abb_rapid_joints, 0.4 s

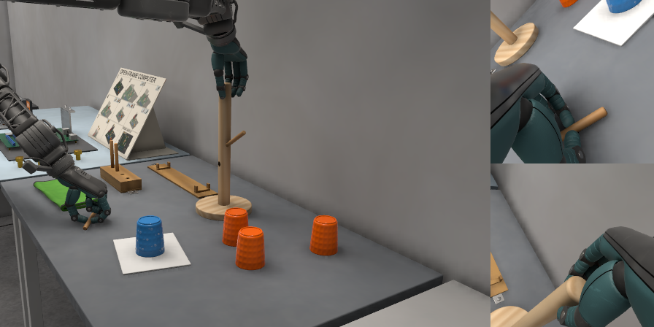R joints 86 34 -89 85 73 -52 23, 650 -80 1097, 0 1 -100, 84 55 1, 21, tips 15 29 124, 20 67 125, 5 63 124, -12 62 121. L joints 37 36 -94 111 0 -57 69, 344 16 796, 0 0 -100, -87 50 0, 0, tips 18 -35 106, 19 -55 107, 7 -45 64, -10 -42 57. Torso joints 453. Base. Camera 7 -1094 1262, 55 79 -27, 82 -56 2
T_ROB_R: MoveAbsJ [85.8,34.1,-89.5,85.1,73.3,-52.4,22.8], vmax, fine, tool0;
T_ROB_R: g_MoveTo 21.3;
T_ROB_R: Set_thumb [14.5,28.7,123.8];
T_ROB_R: Set_index [20.4,66.6,125.2];
T_ROB_R: Set_middle [4.5,63.3,124.1];
T_ROB_R: Set_ring [-12.4,61.5,121.3];
T_ROB_L: MoveAbsJ [37.0,35.8,-94.0,110.8,0.3,-57.3,68.7], vmax, fine, tool0;
T_ROB_L: g_MoveTo 0.0;
T_ROB_L: Set_thumb [17.6,-35.1,106.2];
T_ROB_L: Set_index [18.8,-55.2,107.4];
T_ROB_L: Set_middle [6.7,-44.7,64.4];
T_ROB_L: Set_ring [-10.0,-42.0,57.4];
Set_torso [453.3];
Set_base [0.0,0.0,0.0];

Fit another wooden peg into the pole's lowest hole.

T_ROB_R: MoveAbsJ [85.8,34.1,-89.5,85.1,73.2,-52.4,22.9], vmax, fine, tool0;
T_ROB_R: g_MoveTo 6.1;
T_ROB_R: Set_thumb [17.0,46.0,118.7];
T_ROB_R: Set_index [19.6,51.8,120.4];
T_ROB_R: Set_middle [4.3,59.8,123.2];
T_ROB_R: Set_ring [-12.4,62.1,121.3];
T_ROB_L: MoveAbsJ [37.6,36.6,-93.3,113.4,1.5,-59.1,67.9], vmax, fine, tool0;
T_ROB_L: g_MoveTo 0.4;
T_ROB_L: Set_thumb [17.9,-38.7,104.8];
T_ROB_L: Set_index [19.7,-52.6,106.4];
T_ROB_L: Set_middle [6.7,-44.8,64.5];
T_ROB_L: Set_ring [-9.9,-41.2,58.0];
